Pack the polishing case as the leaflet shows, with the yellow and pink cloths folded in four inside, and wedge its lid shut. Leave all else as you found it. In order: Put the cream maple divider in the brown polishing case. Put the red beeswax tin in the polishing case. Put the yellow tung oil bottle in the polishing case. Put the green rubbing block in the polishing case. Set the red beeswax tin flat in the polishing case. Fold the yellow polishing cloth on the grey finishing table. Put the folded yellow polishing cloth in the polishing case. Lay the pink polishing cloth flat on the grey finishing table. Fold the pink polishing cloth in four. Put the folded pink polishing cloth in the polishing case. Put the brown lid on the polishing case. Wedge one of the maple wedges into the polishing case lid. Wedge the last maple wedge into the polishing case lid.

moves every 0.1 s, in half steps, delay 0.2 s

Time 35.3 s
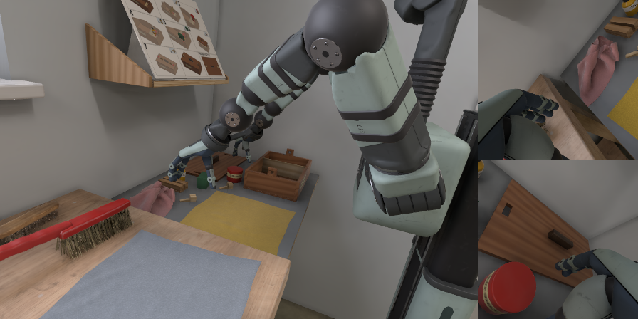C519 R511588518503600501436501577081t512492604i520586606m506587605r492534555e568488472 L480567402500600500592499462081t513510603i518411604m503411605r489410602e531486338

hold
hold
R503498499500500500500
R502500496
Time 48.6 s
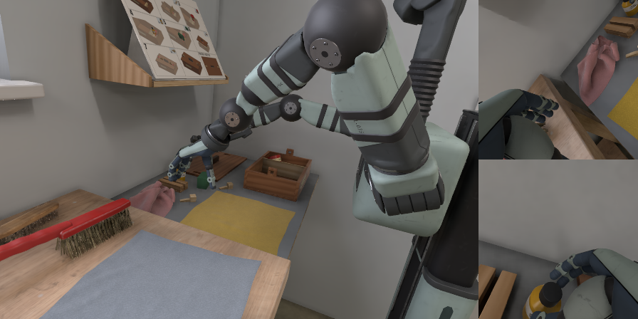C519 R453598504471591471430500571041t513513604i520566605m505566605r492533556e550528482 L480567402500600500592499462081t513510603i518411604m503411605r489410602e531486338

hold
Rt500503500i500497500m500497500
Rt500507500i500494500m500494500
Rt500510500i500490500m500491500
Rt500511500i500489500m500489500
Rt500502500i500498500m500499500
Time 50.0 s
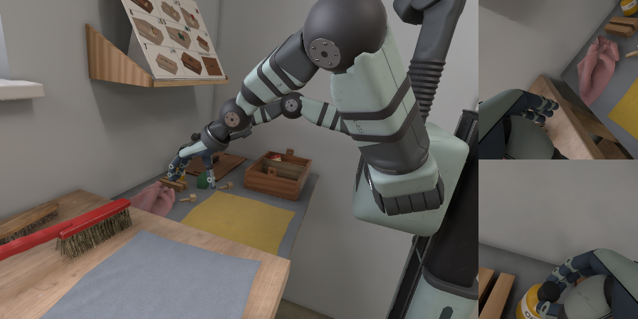C519 R453594504471591471430500571018t513525604i520556605m505555605r492534553e550524482 L480568402501600500592499462081t513510603i518411604m503411605r489410602e531486338

R588462533498518499500t501516495i499490497m499493498
R601474539498522499500t502518494i498489497m499492497r500500499
R609480540500526500500
R616480544500526500500t503520493i498488496m500491496e552434502
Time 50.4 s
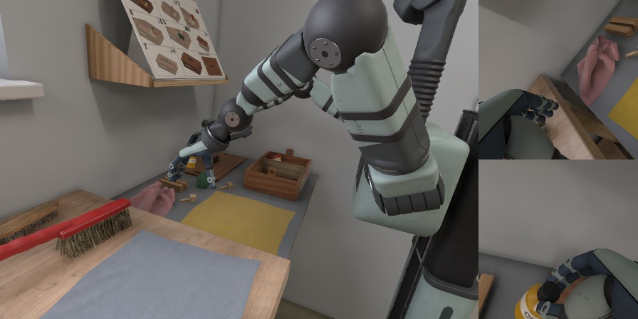C519 R466583508468591474437500578017t512525604i520555605m506554605r492535552e558506483 L480567402500600500592499462081t513510603i518411604m503411605r489410602e531486338

R617480542500526500500e552442502
R617482542501526498500t503522492i499487496m500490496r500500499
R616482544501526498500t503523491
R616482544498528499500t503524490i498486495m499490496
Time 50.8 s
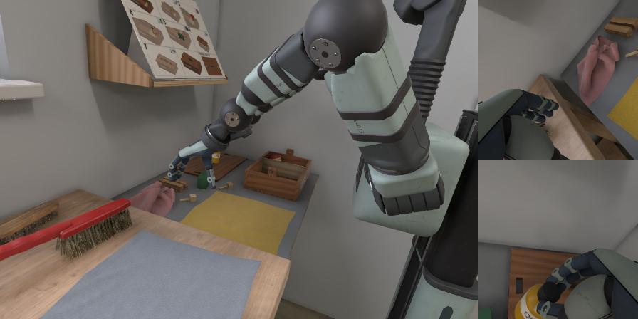C519 R492578518463591482455499589017t512525604i520555605m505553604r492535551e573488484 L480567402501600500592499462081t513510603i518411604m503411605r489410602e531486338

R617482542500528500500t503525490m499489496
R616484541501526498500t504525489i497485494r500501499
R612488539501524498500t504526489i497484494m500489495
R604494538500524500500t504527488m500488495r500501499
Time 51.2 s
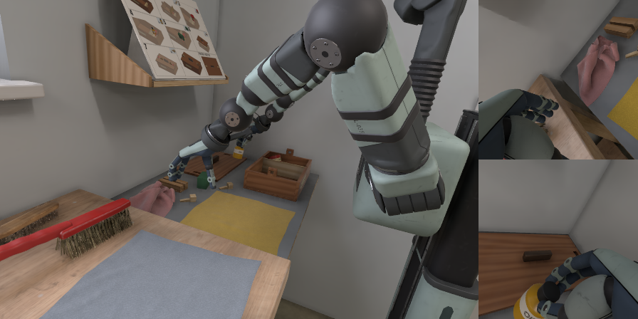C519 R517575527460591490473499596016t512525604i520555605m504553604r492535550e586479486 L480567402500600500592499462081t513510603i518411604m503411605r489410602e531486338

R595496533500522500500t504528488i498483494r500500499
R593498533500520500500t504529486i498482493r500500498
R597500534500522500500t504528488i498483494
R597502534500522500500t504527488i497484494m500489495
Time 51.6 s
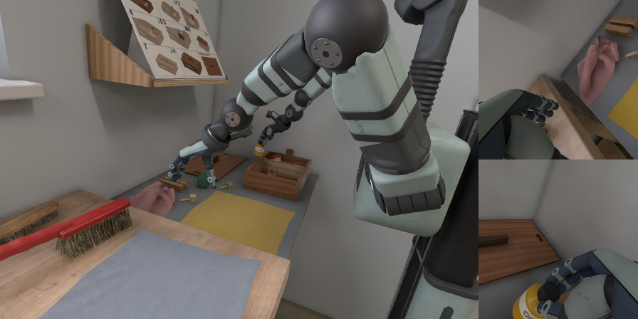C519 R536574535459591495488499599016t512526604i520555605m504553605r492536549e595476487 L480567402500600500592499462081t513510603i518411604m503411605r489410602e531486338

R591502532501520498500t504525489
R582504528501518498500t504524490i497485494m500490496e517494497
R575508524500518500500t504523491i497485495m500491496r500501500e491496487
R559518521500514500500t504522492i497486495e467504491
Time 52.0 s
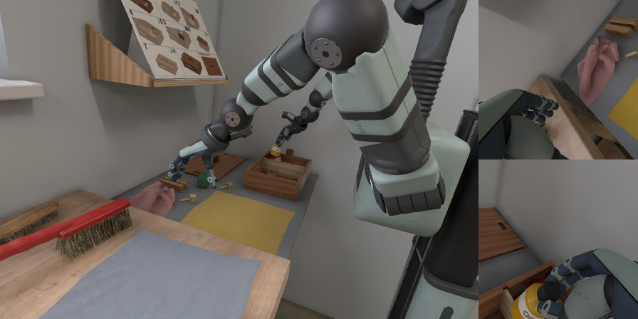C519 R558575543459591502504499600015t512526604i521555605m505553604r492536547e605474490 L480567402500600500592499462081t513510603i518411604m503411605r489410602e531486338

R536540513501508498500m500492497e447520510
R517554506e449530529
R508554502500502500500t503522492e462534538
R504540500t503521492e477526531
